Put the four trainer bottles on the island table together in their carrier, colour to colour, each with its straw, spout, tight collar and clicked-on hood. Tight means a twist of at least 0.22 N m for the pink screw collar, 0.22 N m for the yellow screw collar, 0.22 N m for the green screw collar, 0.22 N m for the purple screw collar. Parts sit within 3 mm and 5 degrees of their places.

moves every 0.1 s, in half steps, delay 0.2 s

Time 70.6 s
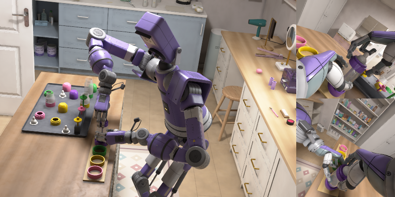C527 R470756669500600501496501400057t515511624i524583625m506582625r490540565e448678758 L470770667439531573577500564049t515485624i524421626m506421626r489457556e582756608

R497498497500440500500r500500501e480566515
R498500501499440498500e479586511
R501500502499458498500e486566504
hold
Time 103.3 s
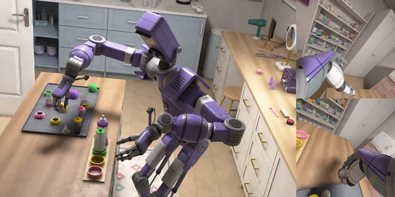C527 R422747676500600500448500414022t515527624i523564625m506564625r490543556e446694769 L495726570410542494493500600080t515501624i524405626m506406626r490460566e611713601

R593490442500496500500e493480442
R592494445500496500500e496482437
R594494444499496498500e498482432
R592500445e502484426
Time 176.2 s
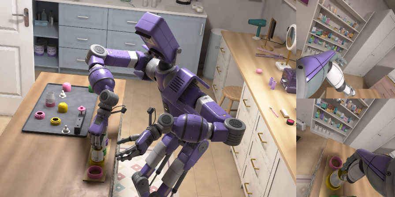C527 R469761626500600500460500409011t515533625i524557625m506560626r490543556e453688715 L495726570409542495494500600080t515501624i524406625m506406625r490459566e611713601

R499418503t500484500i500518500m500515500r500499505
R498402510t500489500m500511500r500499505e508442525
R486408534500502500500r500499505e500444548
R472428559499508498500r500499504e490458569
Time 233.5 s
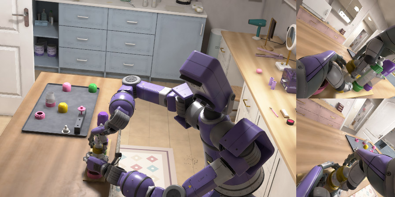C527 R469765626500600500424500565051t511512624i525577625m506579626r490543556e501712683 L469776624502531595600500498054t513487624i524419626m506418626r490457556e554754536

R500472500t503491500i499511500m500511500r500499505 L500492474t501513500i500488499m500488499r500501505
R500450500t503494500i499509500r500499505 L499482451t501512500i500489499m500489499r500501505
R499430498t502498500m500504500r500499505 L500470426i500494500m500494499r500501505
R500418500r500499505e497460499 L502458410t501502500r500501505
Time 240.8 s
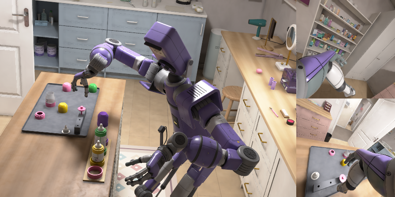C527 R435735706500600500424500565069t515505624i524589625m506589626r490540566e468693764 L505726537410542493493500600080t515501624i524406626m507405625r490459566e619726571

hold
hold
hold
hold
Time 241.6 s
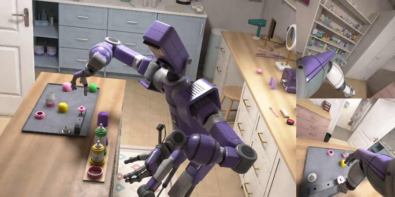C527 R435735708500600500424500565069t515505624i524589625m506589626r490540566e468693765 L504726539410542494493500600080t515501624i524406626m507405625r490459566e618726572

R502514542500496500500
R503522570500492500500
R503526592500490500500
R505530602500490500500
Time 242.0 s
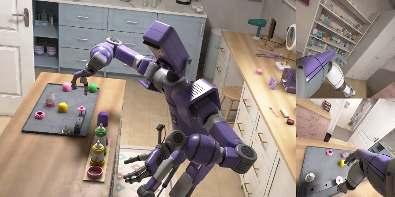C527 R435737714500600500423500563069t515505624i524589625m506589626r490540566e474697774 L504726539410542494493499600080t515501624i524406626m507405625r490459566e618726572

R504532604500490500500
R503532607500488500500
R504532604500488500500e610548552
R506532608501490502500e612550540
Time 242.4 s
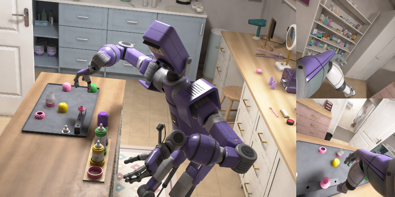C527 R436744736500600500418500557069t515505624i524589625m506589626r490540566e495707790 L504726539410542494493500600080t515501624i524406626m507405625r490459566e618727572

R505532606501490502500
R504532604500490500500
R504532604500490500500
R504534609500488500500e580526504
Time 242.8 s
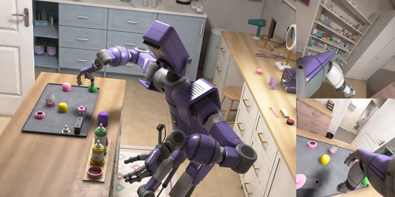C527 R437751759500600500413500550069t515505624i524589625m506589626r490540566e517716796 L504726539410542494493500600080t515501624i524406626m507405625r490459566e618726572

R505532606501488502500
R504532604501490502500
R504532604502490499500e540506498
R503532607502490499500e529512497
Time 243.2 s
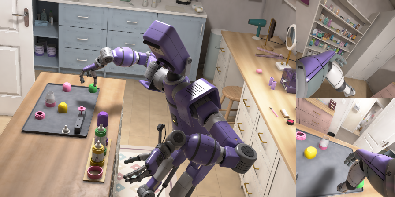C527 R438758782500600499409500542069t515505624i524589625m506589626r490540566e532720797 L504726539410542494493500600080t515501624i524406626m507405625r490459566e618726572

R503530602501490502500e518510497
R505528595501490502500e510506498
R505524580501490502500e502504499
R501516556
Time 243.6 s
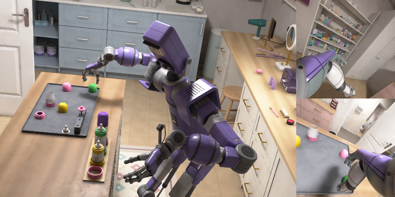C527 R439765805500600500406500535069t515505624i524589625m506589626r490540566e536721796 L504726539410542494493500600080t515501624i524406626m507405625r490459566e618726572

R500510532502498499500
R499504513502498499500
hold
hold
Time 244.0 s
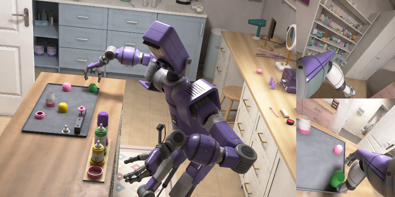C527 R439768816500600500405500531069t515505624i524589625m506589626r490540566e536721796 L504726539410542494493500600080t515501624i524406626m507405625r490459566e618727572

hold
hold
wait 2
R502520499t500505500i500495500m500495499
R503540497
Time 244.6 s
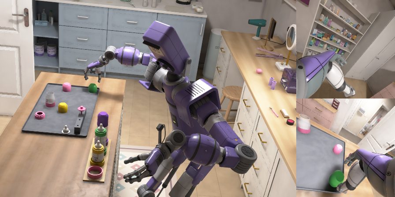C527 R439768816500600500405500531069t515505624i524589625m506589626r490540566e536721796 L504726539410542494493500600080t515501624i524406626m507405625r490459566e618727572

R502550499t500505500i500495500m500495500
R500554500t500505500i500495500m500495500e498522494
R500546500t500505500i500495500m500495500
R500532500i500495500m500495500
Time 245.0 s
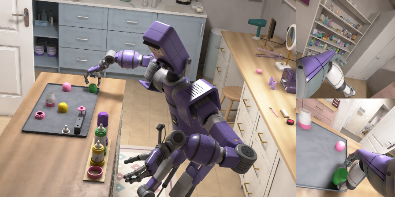C527 R440779816500600500405500531056t515511624i524582625m506582625r490540566e536724795 L504726539410542494493500600080t515501624i524406626m507405625r490459566e618726572

R502516499t500504500i500495500m500495500
R502506499t500504500i500495500m500495500
Rt500499500i500495500m501500500
Rt500504500i500499500m500499500
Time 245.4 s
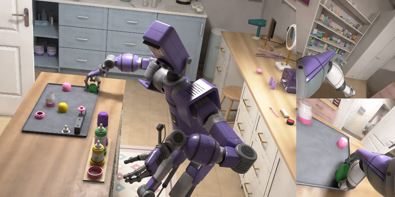C527 R440782815500600500405500531049t515514624i524577625m506578625r490540566e536726795 L504726539410542494493500600080t515501624i524406626m507405625r490459566e618726572

Rt501510499i499497499m500497499r500500497
Rt501515498i499496499m499494498
Ri499495499r500500497
Ri499493500m500493499r500500497
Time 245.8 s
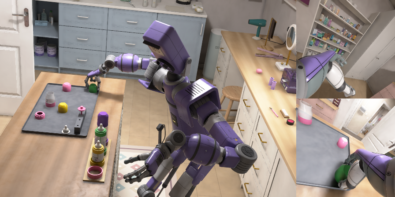C527 R440782815500600500405500531047t515515624i524577625m506578625r490540564e536726795 L504726539410542494493500600080t515501624i524406626m507405625r490459566e618726572

hold
Rr500500497
R500496500i500493499r500500497
R498474496
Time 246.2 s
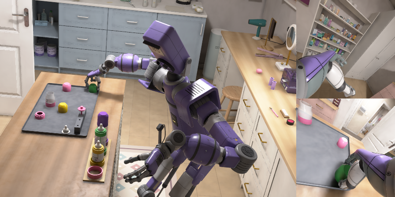C527 R440782815500600500405500531047t515516624i523577626m506577625r490540561e536726795 L504726539410542494493500600080t515501624i524406626m507405625r490459566e618726572

R497450488r500501497
R495434463500492500500
R493428436500484500500e502484504
R491438415500480500500t500513498r500501499e494490502
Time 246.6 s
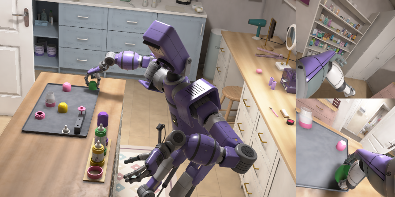C527 R439773812500600500404500529047t515515624i524576626m506577625r490541557e537722796 L504726539410542494493500600080t515501624i524406626m507405625r490459566e618726572

R489450405497476499500e493490503
R487456400497476499500e480486504
R487456400500476500500e476488504
R488454397500476500500e471488503
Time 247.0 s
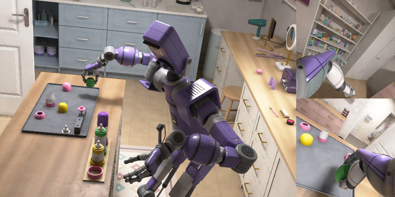C527 R437761792500600500401500513047t515515624i524576626m506577625r490542556e535720797 L504726539410542494493499600080t515501624i524406626m507405625r490459566e618727572

R490456396499476498500e462488503
R488454397499476498500e453484502
R490458398497476499500e452486500
R494458396498476501500e449488497
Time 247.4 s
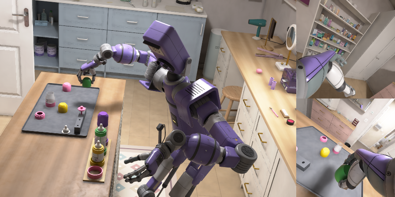C527 R434751770500600501400500495047t515515624i524576626m506577625r490542556e527717797 L504726539410542493493500600080t515501624i524406626m507405625r490459566e618727572

R498462397500476500500e449486497
R505466396500476500500e445484492
R511468391500476500500e442484490
R515472394498478501500e440480486
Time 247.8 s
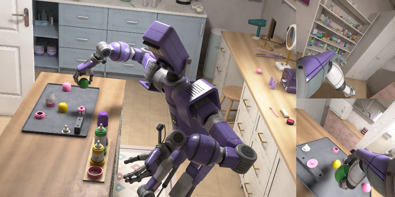C527 R434743747500600500403500477047t515515624i524576626m506577625r490542556e515714796 L504726539410542493493500600080t515501624i524406626m507405625r490459566e618726572

R519476395497478499500e439480482
R526478394499476498500
R527480393500474500500
R532484394500476500500
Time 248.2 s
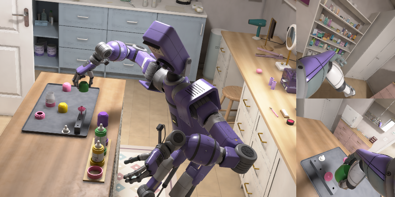C527 R439737721500600501409500458047t515515624i524576626m506577625r490542556e502709793 L504726539410542493493500600080t515501624i524406626m507405625r490459566e618726572

R536484394498476501500
R539488400497476499500
R540490399499478498500
R544492397500478500500
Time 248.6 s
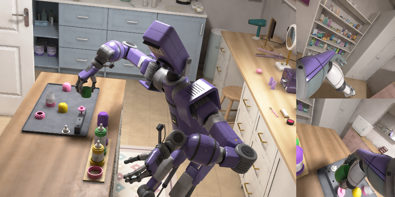C527 R445734701500600500417500444047t515515624i524576626m506577625r490542556e487703785 L504726539410542493493500600080t515501624i524406626m507405625r490459566e618726572

R544494397498478501500e432464435 Le500498500
R546494401498478501500
R546492401500478500500
R547494398499478498500
